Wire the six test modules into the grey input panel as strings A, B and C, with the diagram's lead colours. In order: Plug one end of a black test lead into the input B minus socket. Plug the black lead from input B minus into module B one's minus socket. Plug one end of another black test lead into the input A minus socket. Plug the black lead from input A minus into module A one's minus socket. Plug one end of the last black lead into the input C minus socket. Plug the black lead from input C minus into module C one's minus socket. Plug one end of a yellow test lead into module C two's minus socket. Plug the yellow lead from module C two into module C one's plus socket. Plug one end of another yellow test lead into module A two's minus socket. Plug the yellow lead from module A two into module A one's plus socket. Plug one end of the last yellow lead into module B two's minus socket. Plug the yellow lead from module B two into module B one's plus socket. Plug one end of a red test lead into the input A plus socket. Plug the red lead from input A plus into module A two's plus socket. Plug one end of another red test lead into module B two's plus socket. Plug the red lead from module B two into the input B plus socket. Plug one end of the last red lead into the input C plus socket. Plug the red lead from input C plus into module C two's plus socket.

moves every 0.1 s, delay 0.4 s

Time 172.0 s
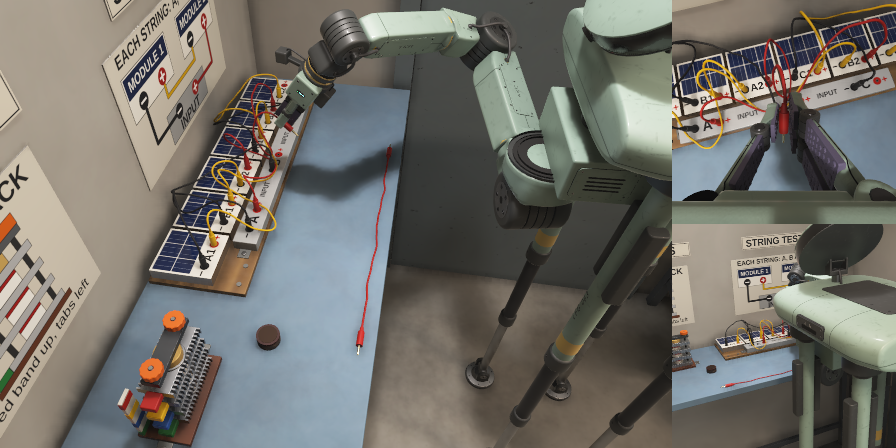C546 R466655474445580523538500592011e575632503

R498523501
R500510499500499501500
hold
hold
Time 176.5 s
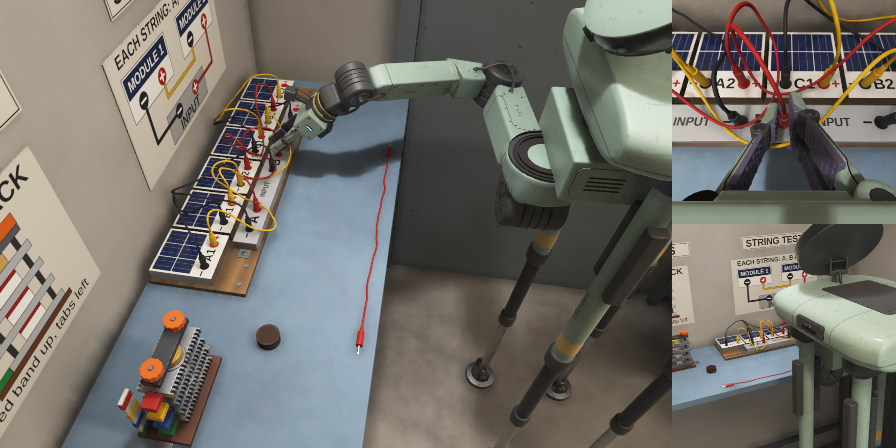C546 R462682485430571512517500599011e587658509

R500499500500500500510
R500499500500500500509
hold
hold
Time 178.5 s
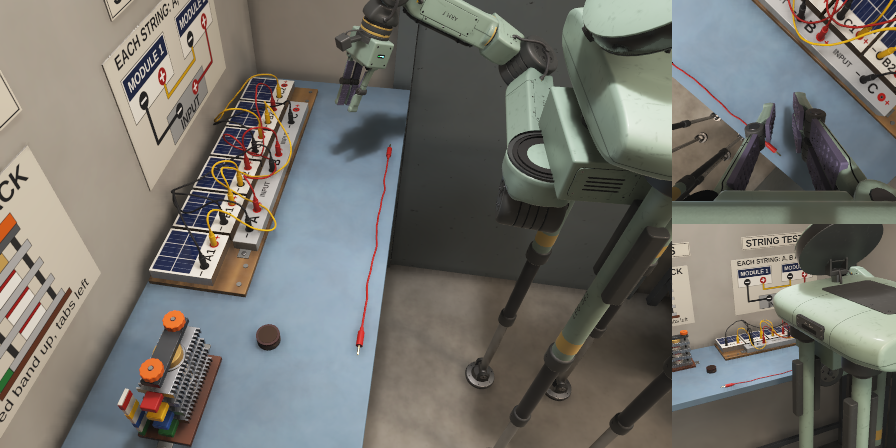C546 R505656490472594481442499581020e600644506

R523539505510472494500e515499494
R515540504509476496500e512503496
R509536503507481497500e508507499
R504528501505487499500
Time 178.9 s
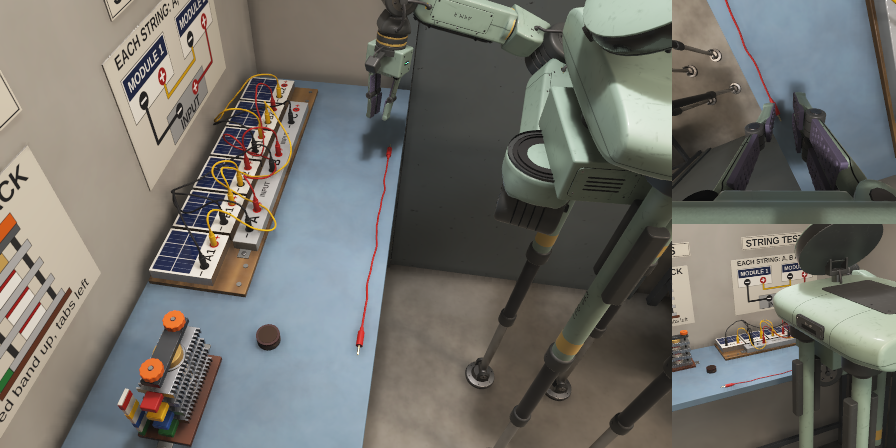C546 R522666493492599488413499550020e611634500

R501518500503492499500
R500508500
hold
hold
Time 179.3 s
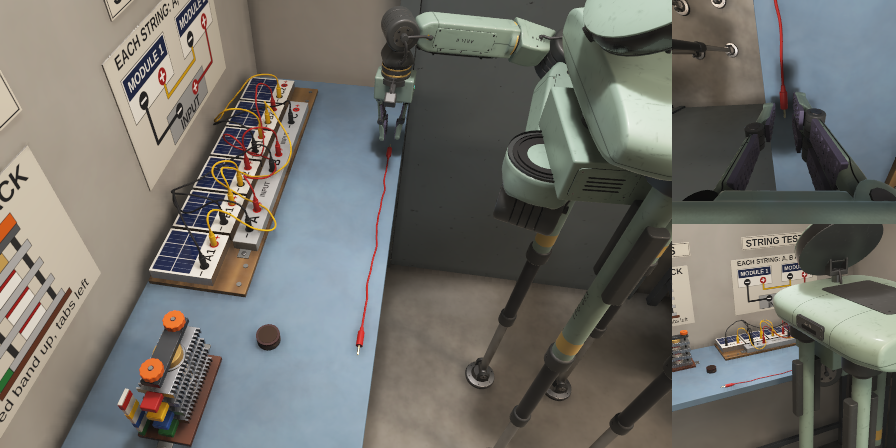C546 R527683495500600499402500518020e616637499

R500500500
R500503499
R499508497
R499512496
R499515496
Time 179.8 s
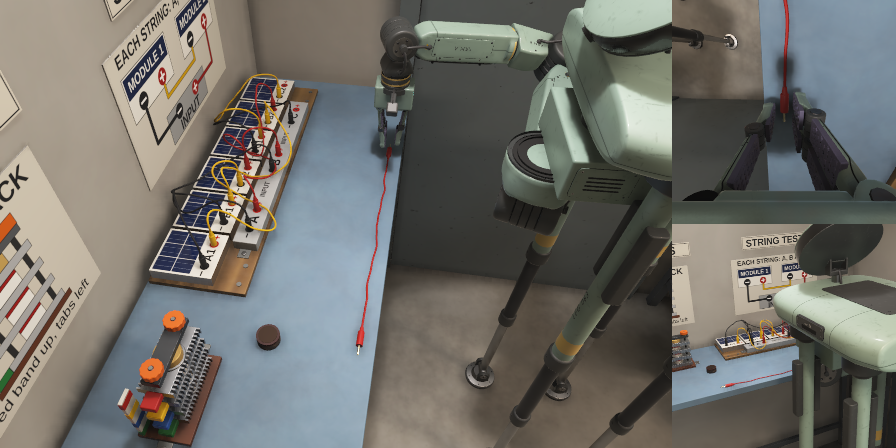C546 R527685495500600500401500515020e616638500

R499515496500501500500
R499514497
R499511498
R500508499
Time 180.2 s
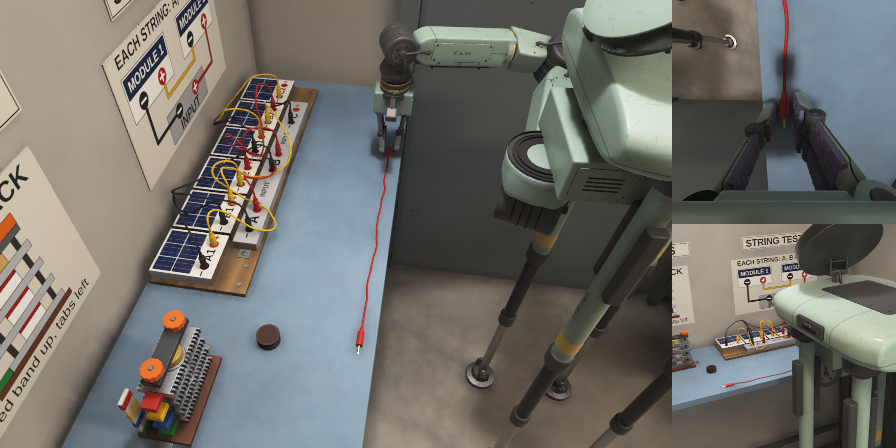C546 R527688494500600500401500515020e616639500

R500505500
hold
R500501500500500501488
R500500500
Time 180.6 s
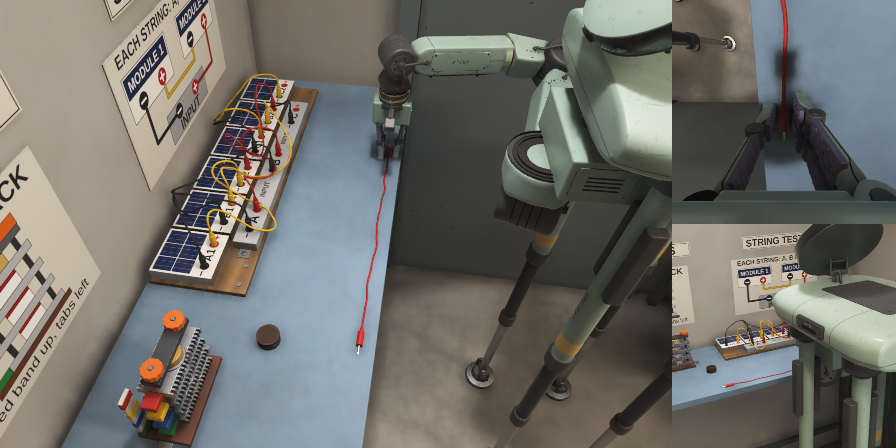C546 R527694493500600500401500516020e616642501

hold
hold
hold
hold
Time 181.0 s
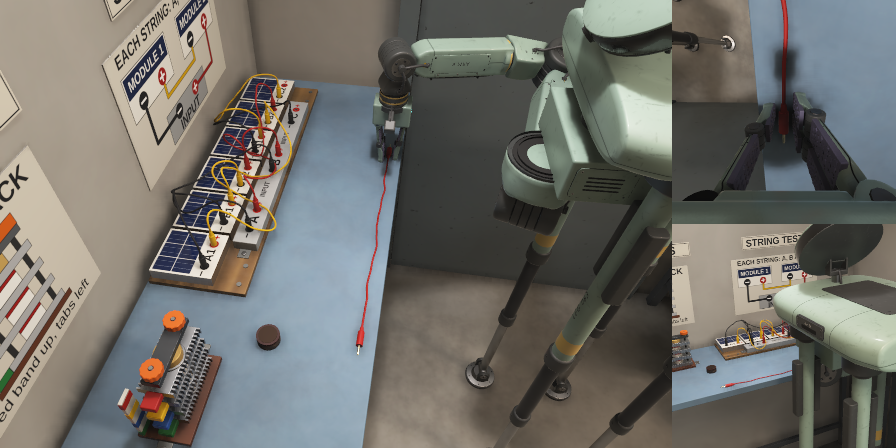C546 R527695493500600500401500516020e616643501

hold
hold
R498492501499503500500
R496477503497508500500
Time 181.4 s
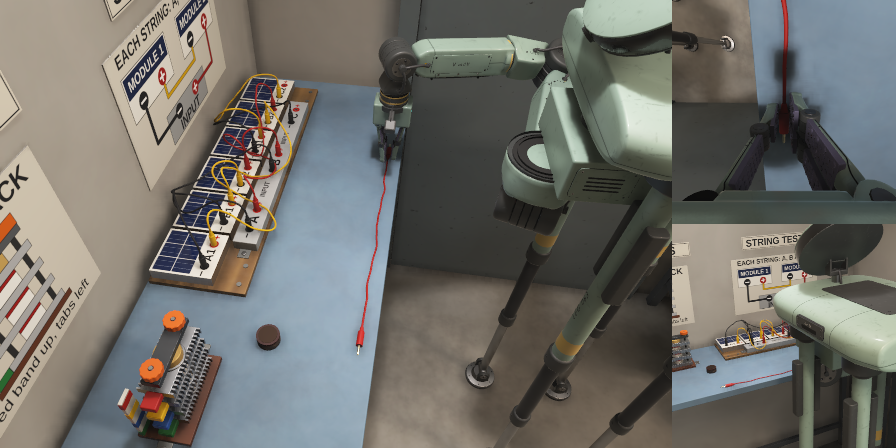C546 R527694493500600500401500516012e617643501

R492460505494513501500
R489447507492518502500
R483441510491523504500
R476441514489527506500
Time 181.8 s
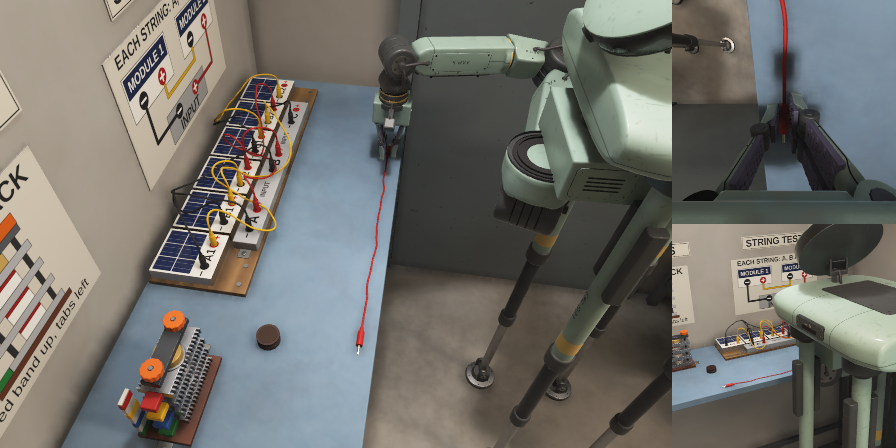C546 R526692493499600499402500519011e616642501

R469450519488528508500
R462460524487529510500e481488502
R455472528487529513500e481495504
R449482531488530515500
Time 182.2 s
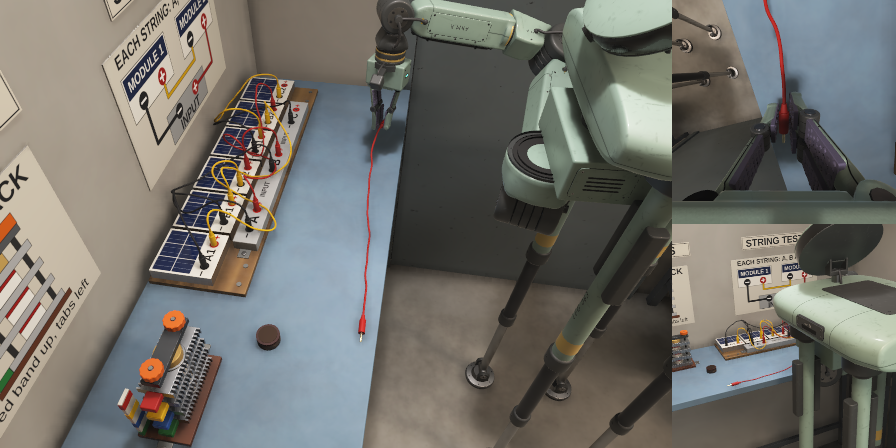C546 R521671496494599488411500545011e613634500

R446492534490529516500
R445497535491529518500
R445502535493528519500
R446506536495529520500
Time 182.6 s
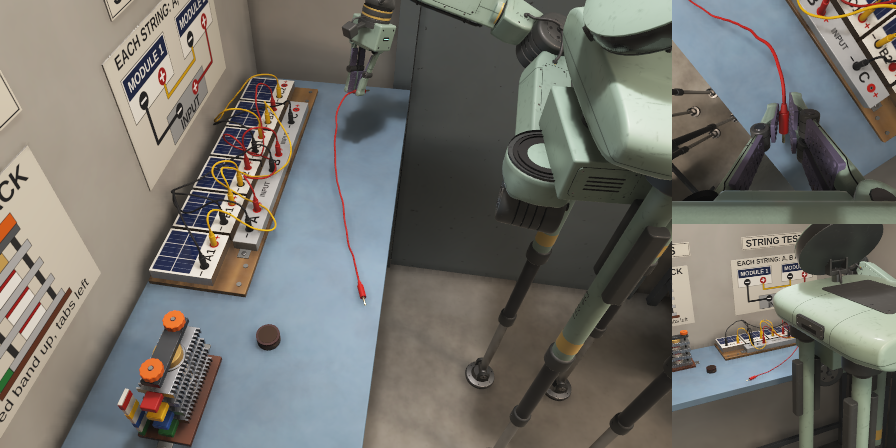C546 R505655506473593476435501576011e605629500

R448513535497529520500
R454523531499528520500
R463533525500525518500
R475538517501520514500
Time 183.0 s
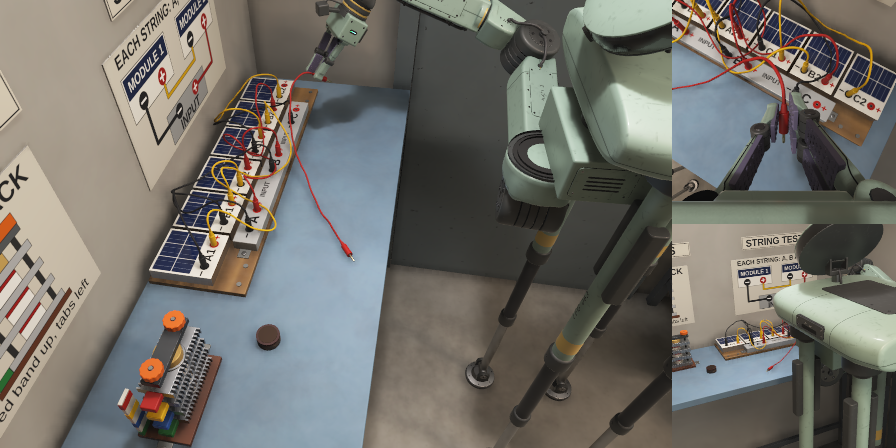C546 R482654519444581482470501595011e598634503

R486537509501513510500
R494531503501508506500
R499521501501504503500e505499499
R500510500501502501500e502496499
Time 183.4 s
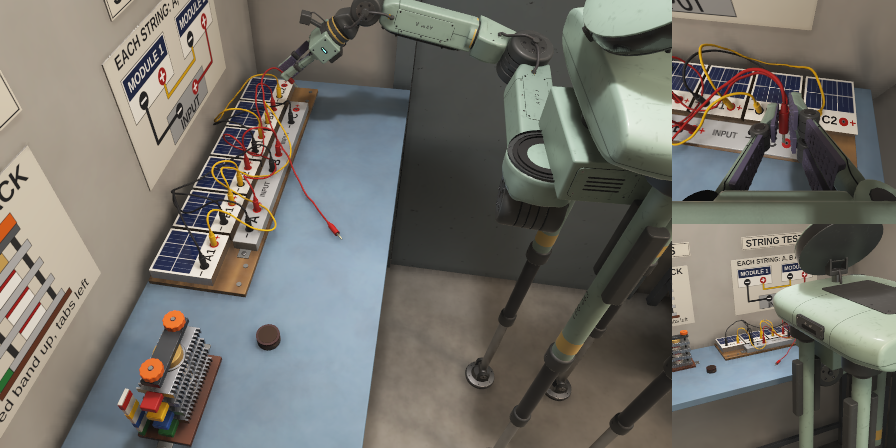C546 R465664531423564504506501600011e598641505

hold
hold
hold
R504504498
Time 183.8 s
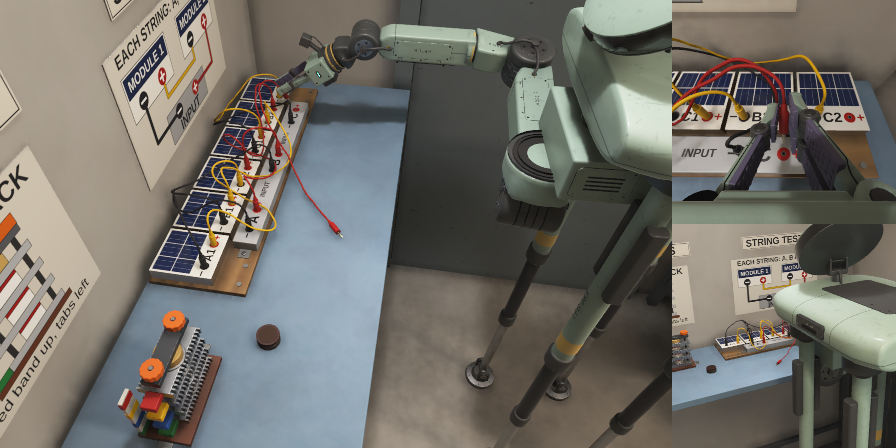C546 R462675532419557513516500599011e600642505

R507508498
R508510499
R505508500
R502507500
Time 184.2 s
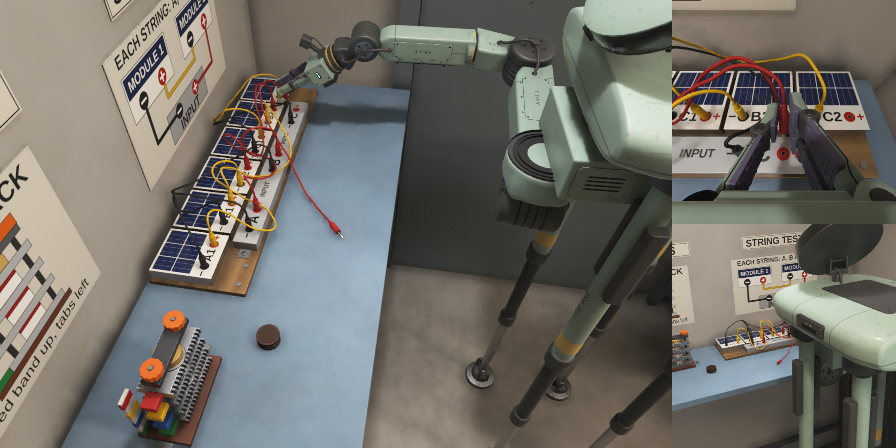C546 R462675532419557514517500599011e600642505

R500506499
R500506500
R500505500
R501503500499500498500
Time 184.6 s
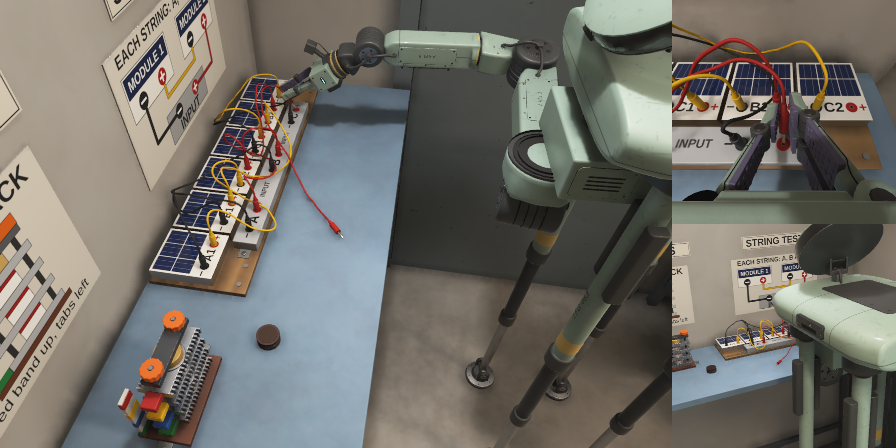C546 R465678532419557514517500599011e603644505

R503502499499500496500
R504501499499500495500
R506500499498500494500
R507500499498500492500
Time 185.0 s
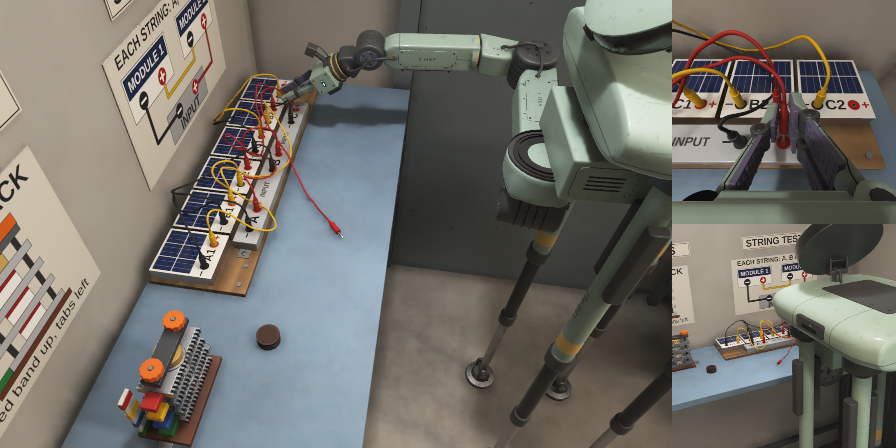C546 R465680532419557514516500599011e603644505

R506500498498500492490
R506500498498501492500
R506500498499500493500
R506501498499500494500
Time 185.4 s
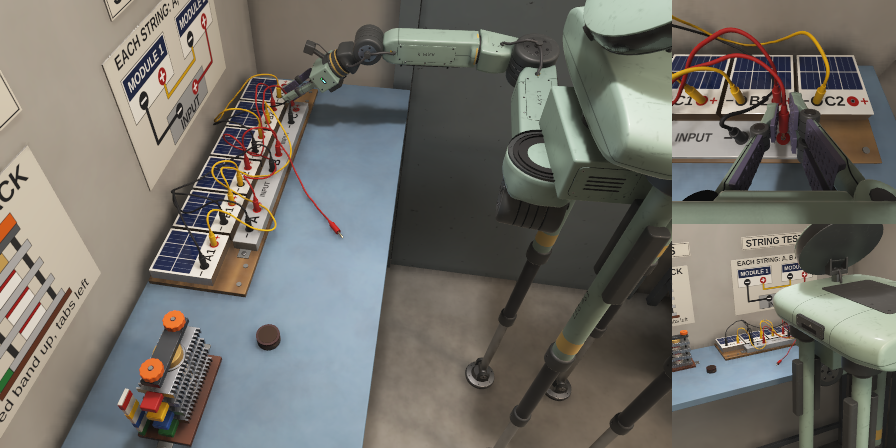C546 R466679532423562513516500599012e602643505

R505501499499500495500
hold
R502501499499500498500
hold
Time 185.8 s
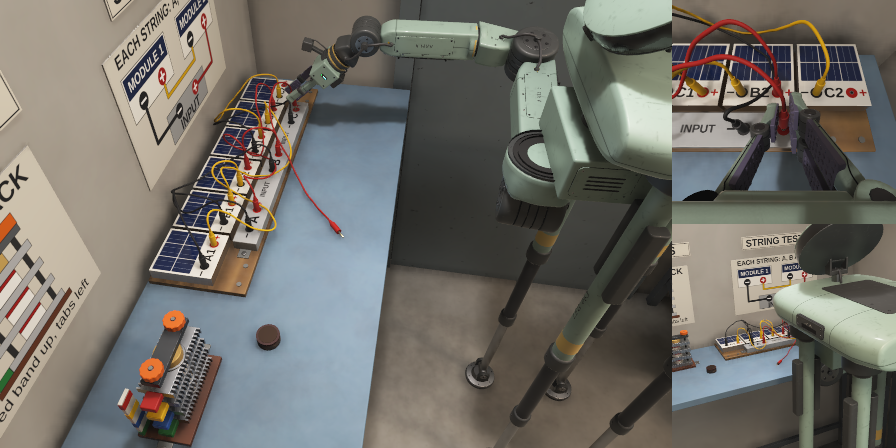C546 R468679531429569512517500599011e600638504

hold
R501505500
R501510500
R501514499
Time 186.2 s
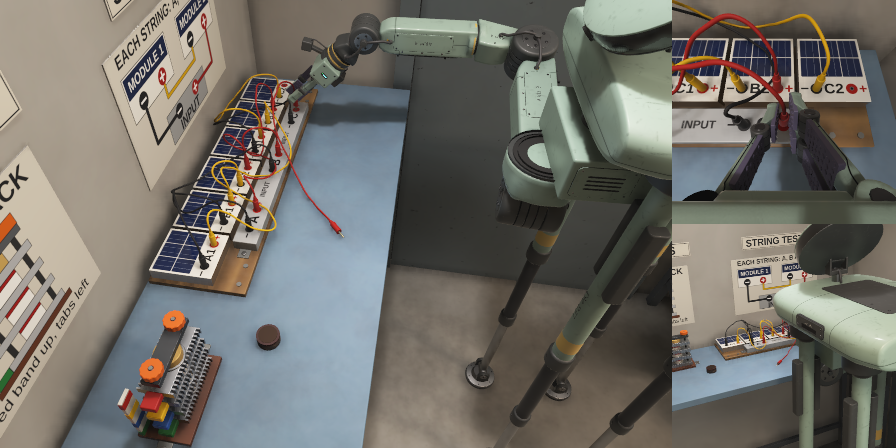C546 R469679531431571512517500599011e600637504

R501516499
R501515500
R500517500
R500517500
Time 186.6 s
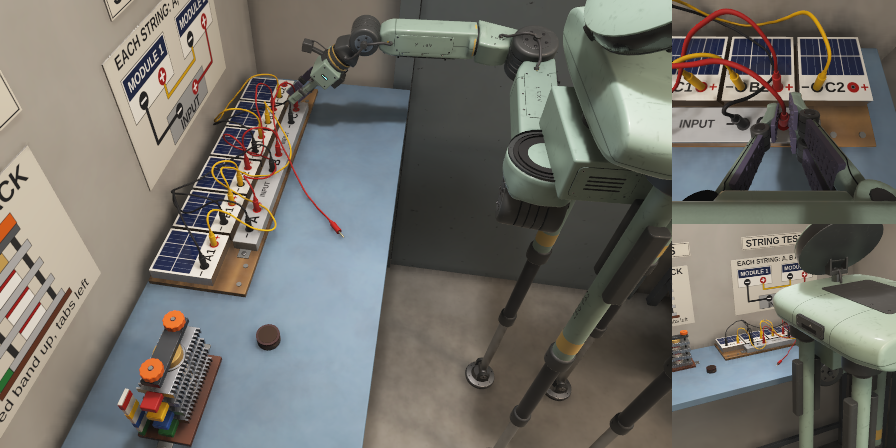C546 R469680531431571512517500599011e600638504

hold
R500509500
R500504500
R500502500
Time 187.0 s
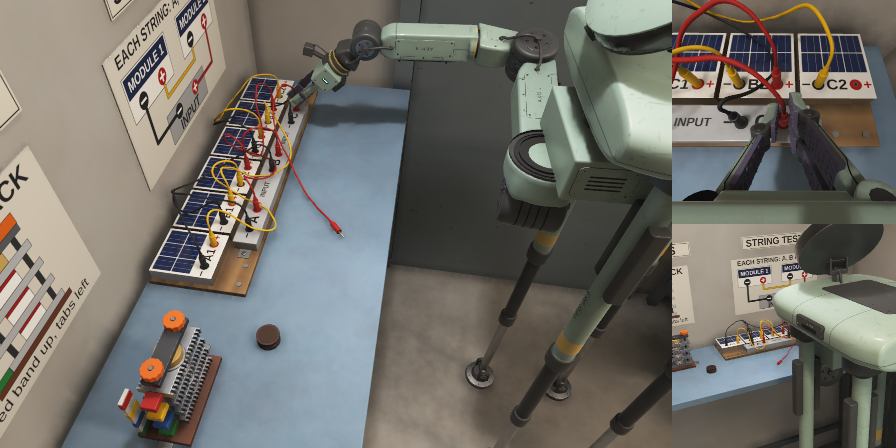C546 R469682531430570512517499599011e600639505

R500500500
R500499500
hold
hold
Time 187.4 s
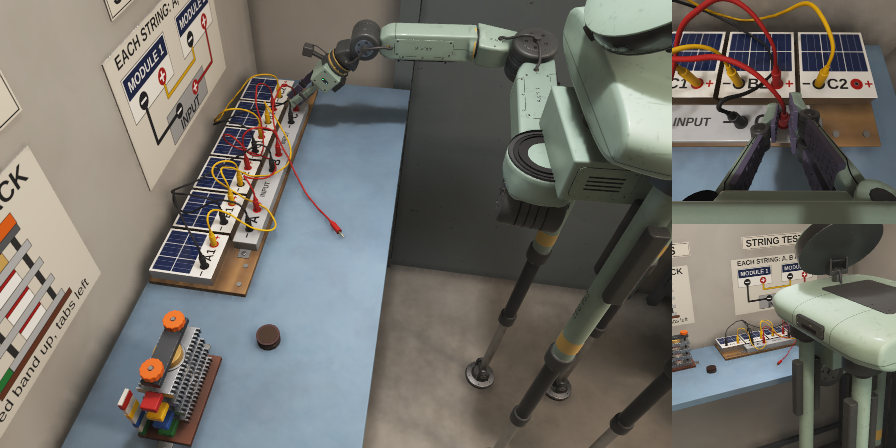C546 R469682531431571512517500599011e600639504

R501499500500500500510
R501499500500500500509
hold
hold
R502492499500500499500
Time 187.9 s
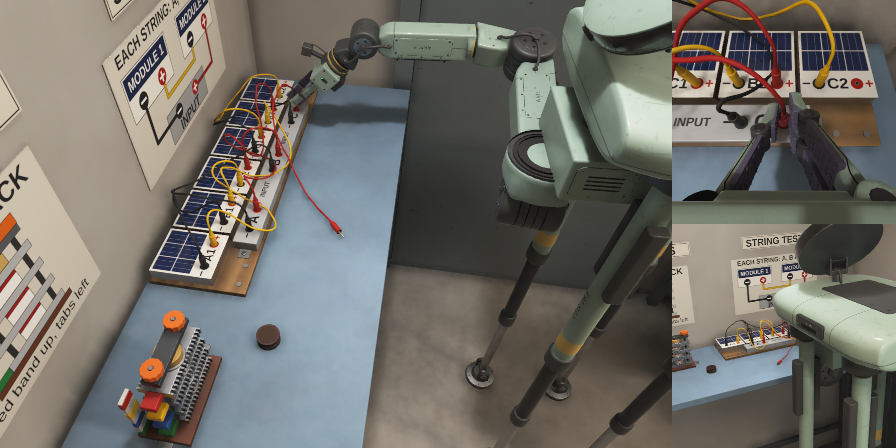C546 R469682531431572512517500599011e600638505

R508478498499501498500
R514461494499503497500
R519450487499504495500e508476490
R521448474498506492500e506481491
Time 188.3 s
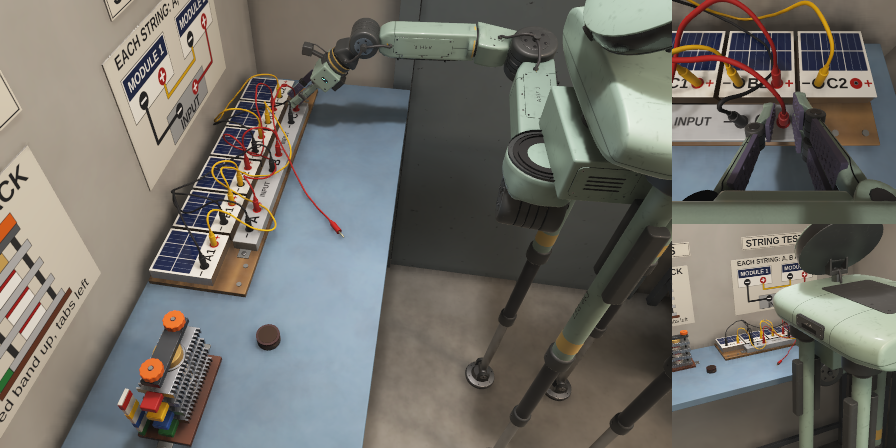C546 R469682531431572512517500599020e600638504

R521456460497509490500e500490496
R519468447496512488500e493494499
R515483438496513488500e484498503
R512495432495513488500e476501505
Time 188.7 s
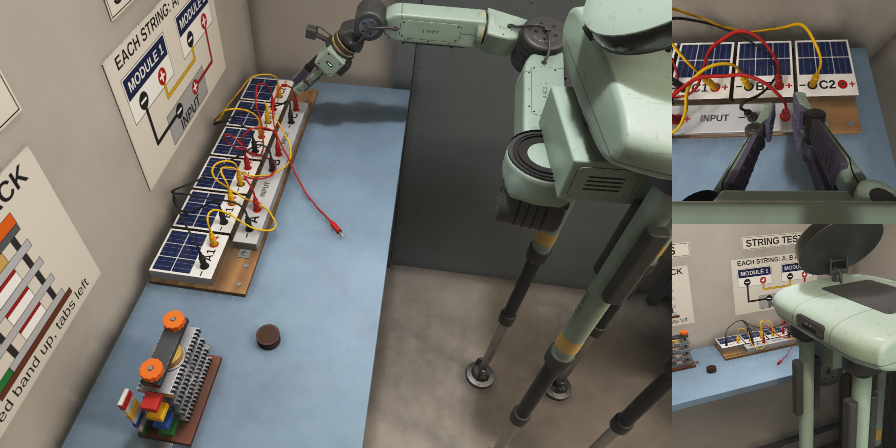C546 R474668528435575513520500598020e602631502

R510502431494513488500e470499505
R509505430494513488500e465493502
R508506430494513489500e461490499
R509506428493513489500e459491498
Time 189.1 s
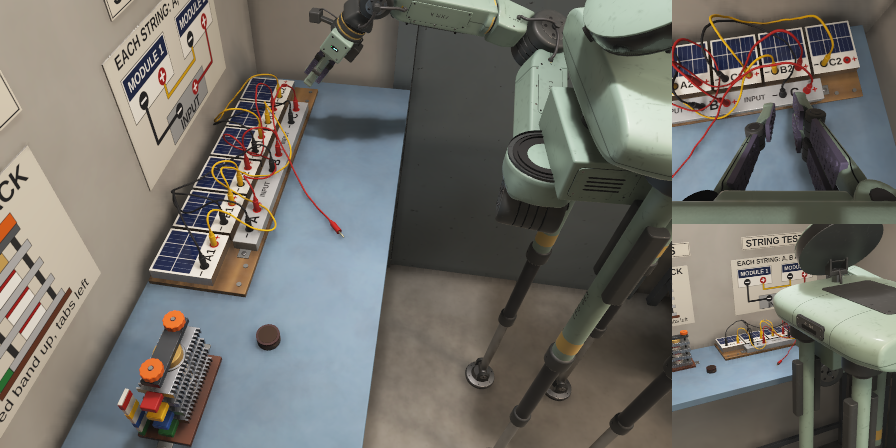C546 R483654509449584519534500594020e601628501

R509506431492513489500e455493496
R509509429491514489500e451496495
R508515432491514490500e455494492
R508525436490515490500
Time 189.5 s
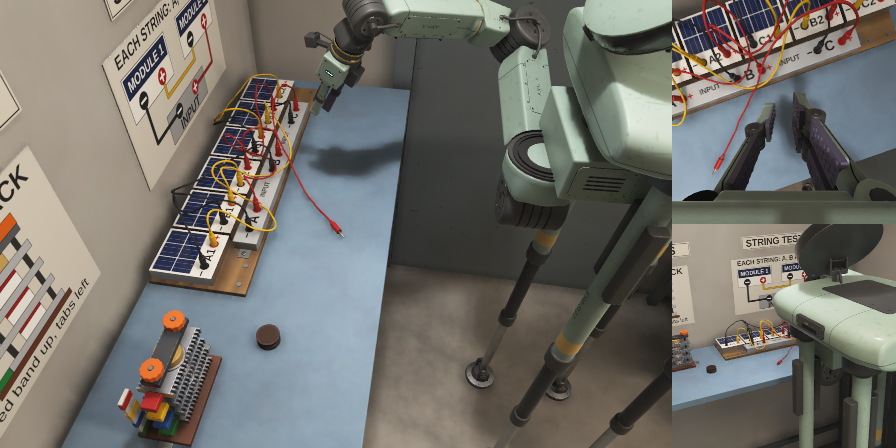C546 R487655481466592520551500586020e588625501

R507538447489517490500
R505546460489516491500
R503548475491514493500
R502541487493511496500
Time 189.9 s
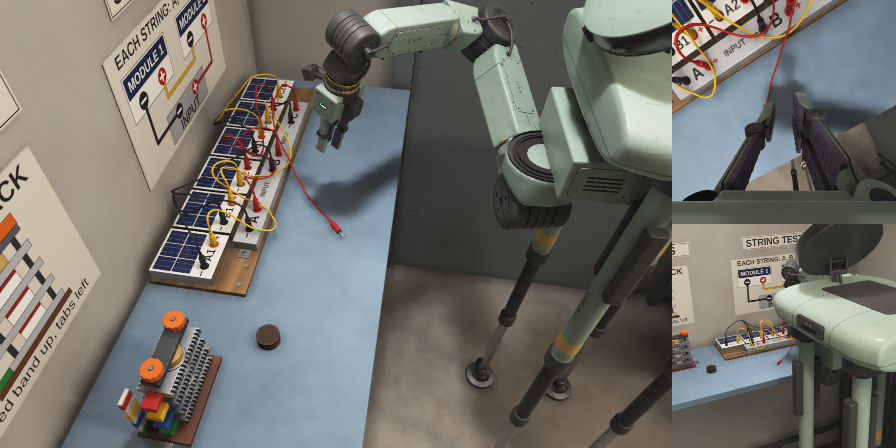C546 R492660450485598514568500573020e567621497

R501532494495507498500
R500520498497504499500
R500509499
hold
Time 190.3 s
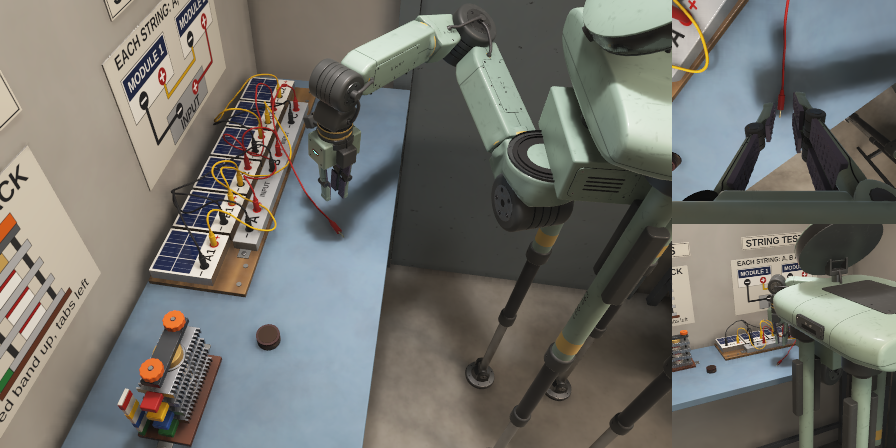C546 R494675437498600505581499559020e560623496

hold
hold
R499507502
R498515504
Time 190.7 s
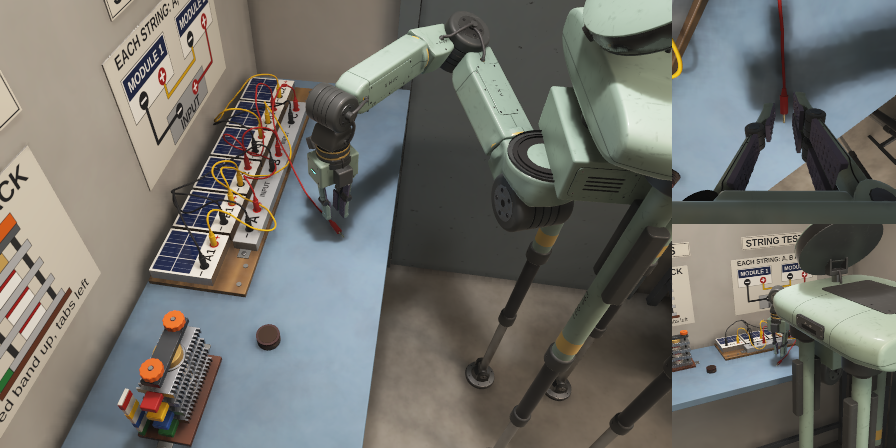C546 R494685435500600500585500552020e559627498

R498519504
R498519503
R499515502
R499511501
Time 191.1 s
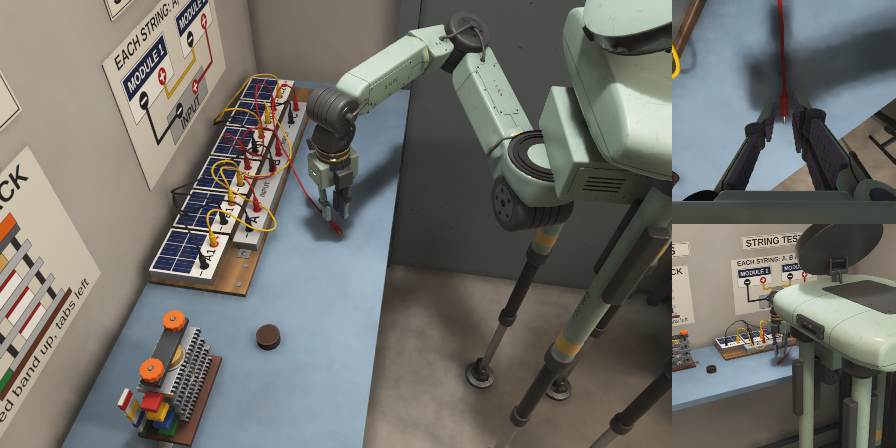C546 R494686435500600500585500552020e559628498

R500505500
R500502500500499500488
hold
R500500500500500500500
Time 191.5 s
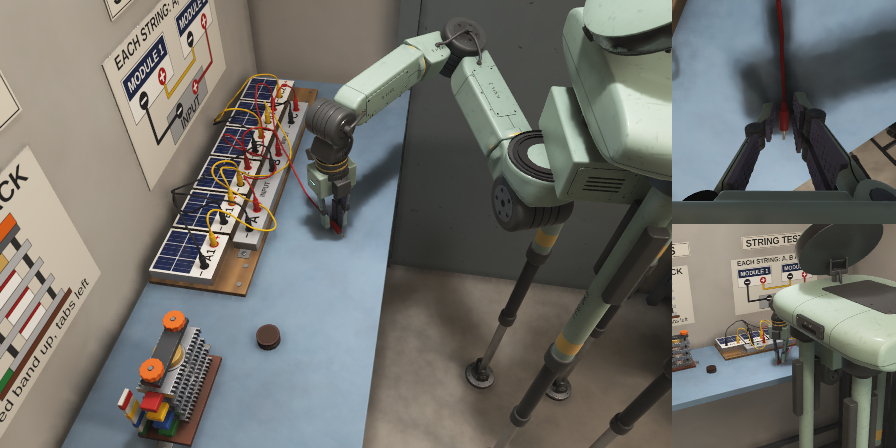C546 R493693437500600500585500553020e559631499

hold
hold
hold
R500497501
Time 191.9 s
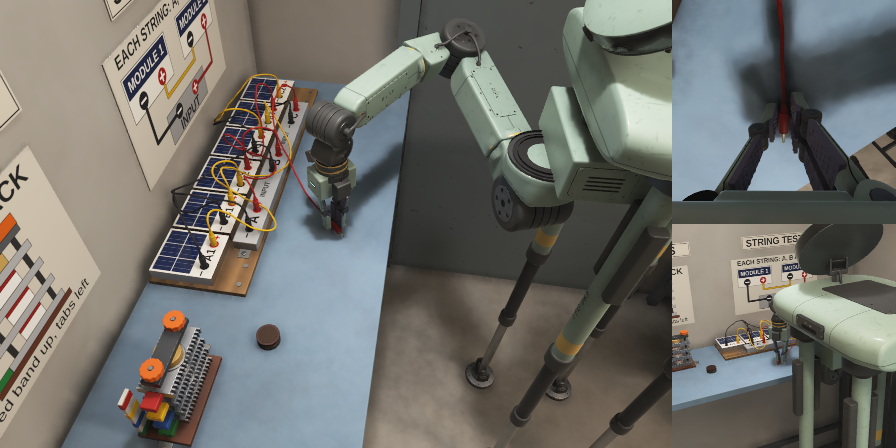C546 R493694437500600500585500553012e558631499

R499483504502497501500e502496499
R497467508504494503500
R496450513506491504500
R495441517507489505500
R492437526509487506500
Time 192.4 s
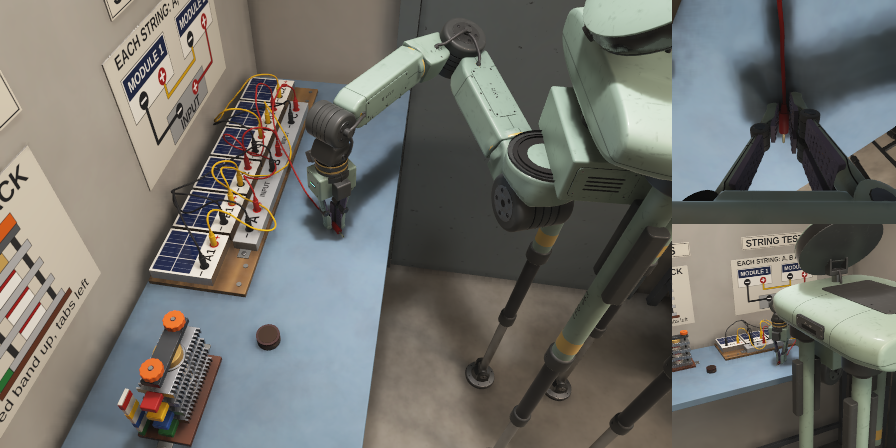C546 R493694437500600500585500553011e558631499

R489443536509486507500
R485454549510486509500
R482467559510488510500
R480481565509489510500
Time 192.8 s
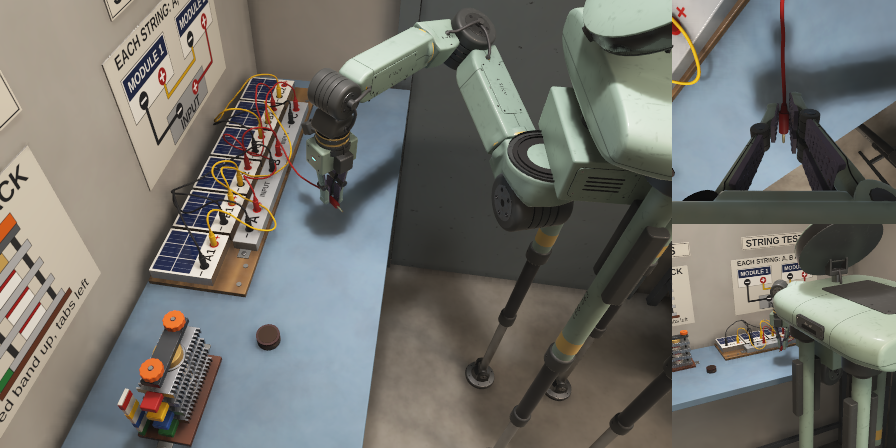C546 R492676441494600507578501562011e562624497

R479492568508490510500
R479498569508491510500
R479500569508492510500
R479501570508491510500
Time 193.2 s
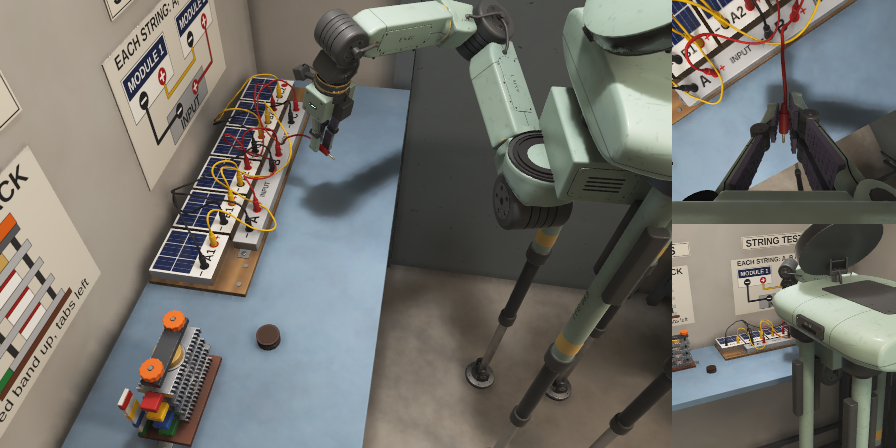C546 R486656459480597517565501576011e570621498

R479501571507491511500e512529510
R478501571506491511500
R479501569506492511500
R479501569506492511500
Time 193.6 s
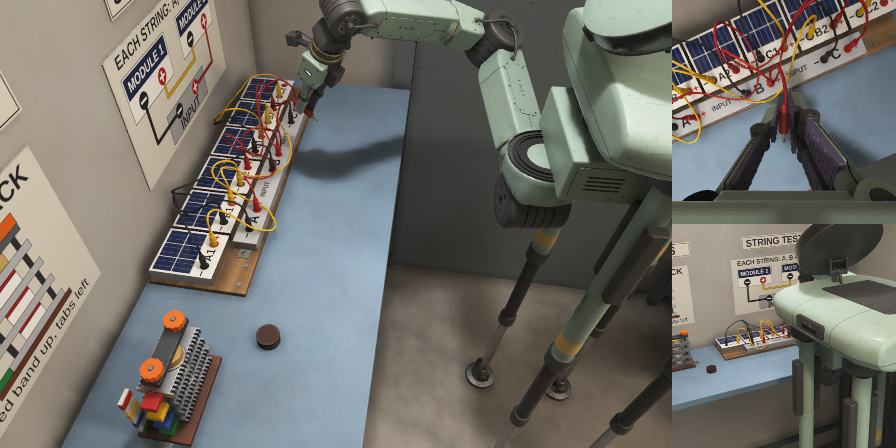C546 R476654490463590523553500585011e579631503

R478501570506491512500
R478503569505491512500
R479507567505491512500
R480517563505491513500
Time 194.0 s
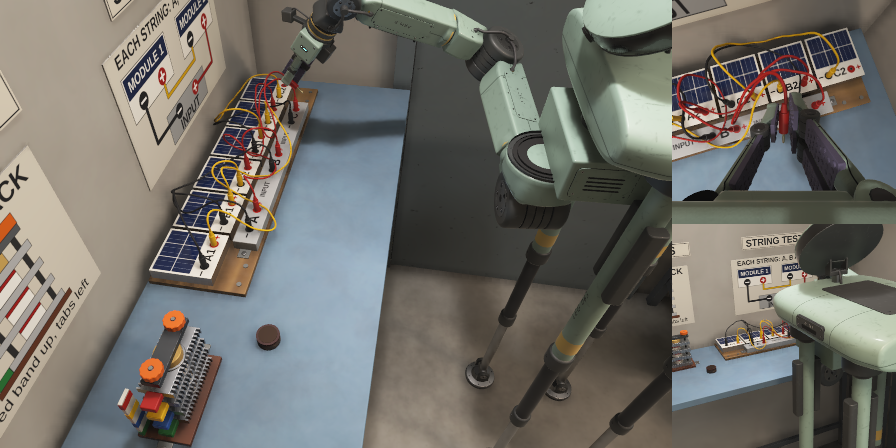C546 R467654518448582524542500591011e581642506

R482528556505491513500
R486538541504492512500
R491541526503494509500
R495537512502496506500
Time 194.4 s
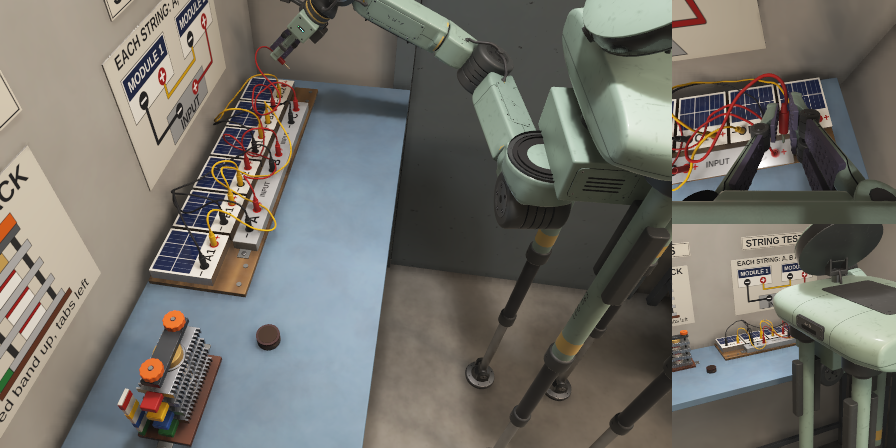C546 R459654542434573520531501595011e577649507

R498528505501497504500
R499516501
hold
hold
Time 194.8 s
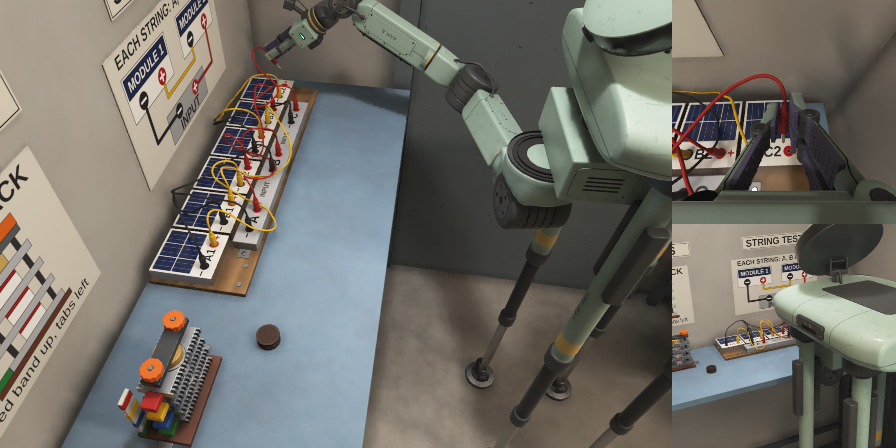C546 R453667560422561515519500598011e573663508

hold
R504504499
R508508498
R508509499
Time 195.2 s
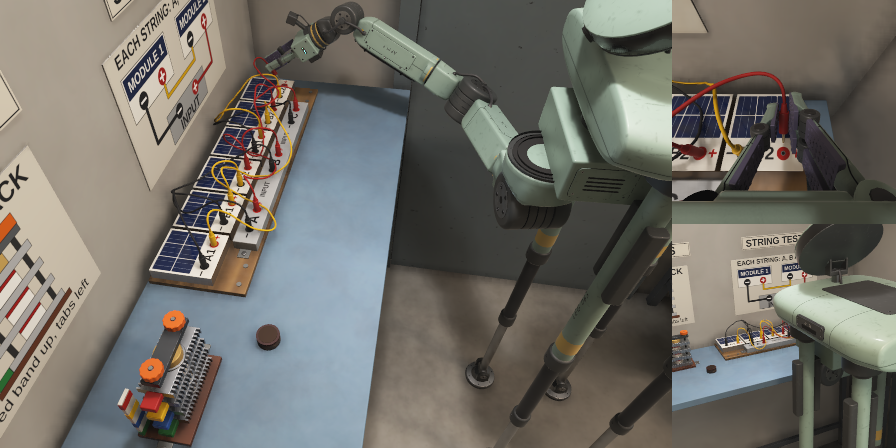C546 R452675561419558514517500599011e574670508

R504508499
R502507500
R501506500
R500505500
